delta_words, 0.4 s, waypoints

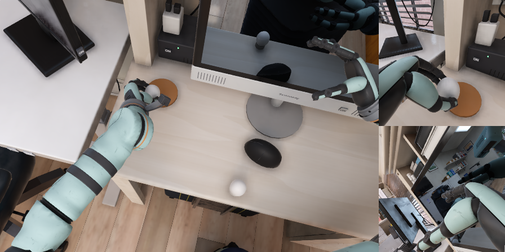R 246 399 284, -100 -5 2, 3 -24 97, 81, tips 13 -10 103, 18 89 104, 3 90 105. L -63 652 372, 47 75 46, 69 0 -72, 34, tips 13 -15 104, 17 -62 105, 3 -61 105. Camera 743, 5 92 39, 100 -6 0

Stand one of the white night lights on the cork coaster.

R right 0 L right 32 down 21 away 34 tipaway 0 close 14t501488498i500509498m500503499
